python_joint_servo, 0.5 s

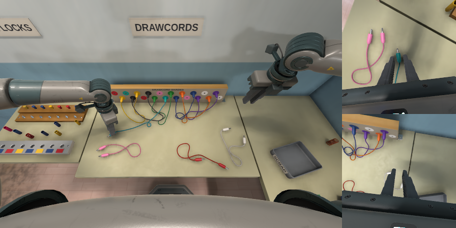R joints 97 67 -99 131 -101 81 -115, 503 -333 207, 21 0 -98, 0 -100 0, 20. L joints 77 52 -103 121 -106 86 19, 445 300 39, -12 17 -98, 81 59 0, 26. Torso joints 797. Base. Head 0 56. Camera 126 -1 664, 56 0 -83, 0 -100 0
right.servo_j([1.693, 1.165, -1.736, 2.285, -1.762, 1.406, -2.003])
right.gripper.move(0.020)
left.servo_j([1.337, 0.904, -1.795, 2.119, -1.851, 1.504, 0.327])
left.gripper.move(0.026)
torso.move(0.797)
base.move(0.000, 0.000, 0.000)
head.move(-0.001, 0.978)

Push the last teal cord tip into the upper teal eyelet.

left.servo_j([1.297, 0.893, -1.807, 2.095, -1.894, 1.477, 0.335])
left.gripper.move(0.000)
